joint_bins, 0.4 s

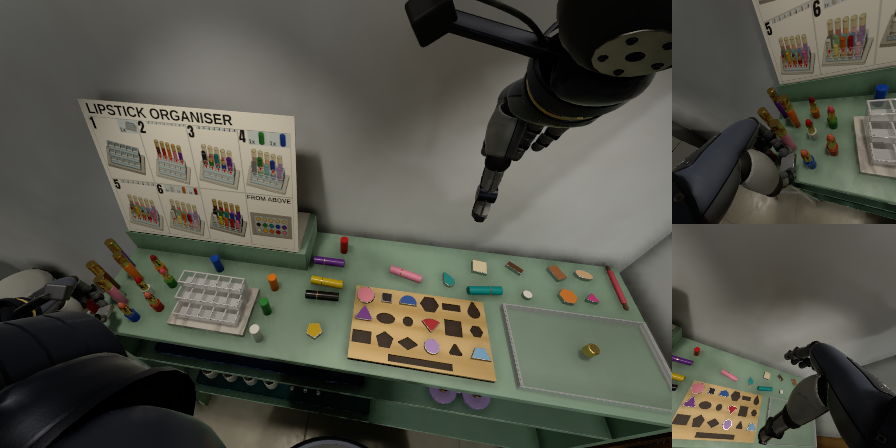R joints 147 19 -114 116 100 -67 91, 441 -13 415, 0 0 -100, 100 0 0, 96, tips 15 -12 123, 21 106 124, 4 106 125, -13 107 122, -28 104 102. L joints -50 14 64 122 55 -61 14, 175 566 76, 17 -15 -97, -66 -75 0, 8, tips 15 -32 124, 16 -65 125, 7 -44 66, -10 -42 58, -21 -41 53. Torso joints 754. Base. Camera 121 33 643, 60 27 -75, 41 -91 0

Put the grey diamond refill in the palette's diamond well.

128 128 128 128 128 128 128 255 128 128 128 128 128 128 128 128 128 128 128 128 128 128 128 133 135 143 146 144 100 121 0 128 128 128 128 128 128 128 128 128 128 128 128 128 128 128 129 128 128 128
